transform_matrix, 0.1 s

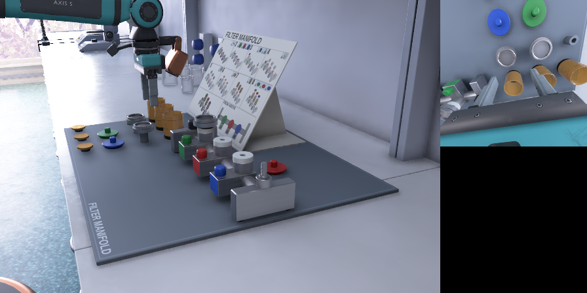R 640 70 124, 1 0 -100, -2 100 0, 70. Base. Camera 410 -1029 391, 34 87 -35, 93 -37 -2
matrix: -1.000 -0.022 0.007 0.640 -0.022 1.000 -0.004 0.070 -0.007 -0.005 -1.000 0.124; gripper: 0.070
base: 0.000 0.000 0.000

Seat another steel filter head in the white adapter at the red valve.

matrix: -1.000 -0.022 0.006 0.617 -0.022 1.000 0.004 0.130 -0.006 0.004 -1.000 0.100
